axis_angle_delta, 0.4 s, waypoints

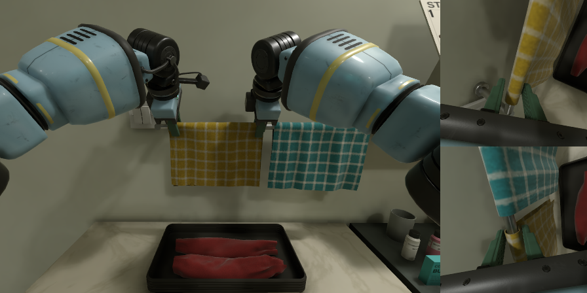R 758 -105 1165, 65 -1 -76, -76 1 -65, 29. L 755 122 1169, 66 0 -75, -75 0 -66, 30. Base. Head 0 15. Camera 240 0 1250, 97 0 -26, 0 -100 0

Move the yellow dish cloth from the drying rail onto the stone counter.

right position: 0.0 0.0 0.0; gripper: 2.3
left position: 0.0 0.0 0.0; gripper: 2.4
base: 0.0 0.0 0.0
